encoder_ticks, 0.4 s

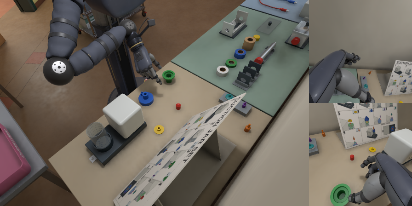R joints 47 53 -88 143 2 -102 146, 402 -174 88, 41 33 -85, 63 -78 0, 52, tips 15 1 125, 15 92 125, 6 44 74, -10 40 66, -21 39 59. L joints 54 22 -15 103 57 -86 63, 606 97 376, 4 -81 -59, -100 -8 4, 96, tips 15 12 123, 21 -106 124, 4 -106 125, -13 -107 122, -28 -104 102. Torso joints 720. Camera 808 -628 683, -44 43 -79, 77 63 -9
2581,2650,1048,3675,2075,890,3705,52,15,1,125,15,92,125,6,44,74,-10,40,66,-21,39,59,2661,2300,1882,3216,2693,1071,2760,96,15,12,123,21,-106,124,4,-106,125,-13,-107,122,-28,-104,102,720

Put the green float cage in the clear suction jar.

2539,2577,999,3671,1979,841,3734,52,15,1,125,15,92,125,7,44,75,-10,40,66,-21,39,59,2661,2299,1882,3216,2693,1070,2761,96,15,12,123,21,-106,124,4,-106,125,-13,-107,122,-28,-104,102,720
